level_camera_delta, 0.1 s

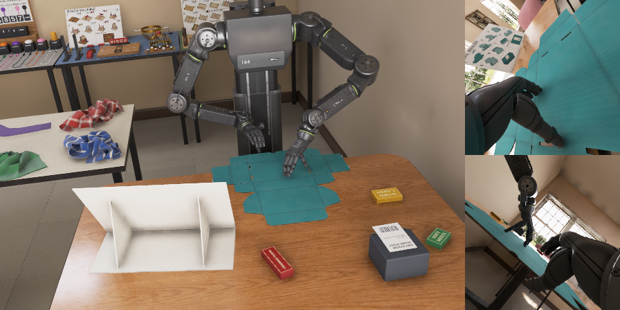R 46 892 1716, 21 67 -71, 19 -74 -64, 57, tips 13 5 104, 18 74 106, 3 76 106, -10 74 102, -23 78 91. L 170 904 1542, 8 98 -16, 84 2 54, 81, tips 12 11 103, 18 -89 104, 3 -90 105, -11 -90 102, -24 -88 86. Base. Camera 1666, -4 47 88, 100 8 0

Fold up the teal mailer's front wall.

R507521480496499498494t500503500i500497500m500496500r500498500l500498501 L501512502501500499500t501499500i500500500m500501501 B500500500
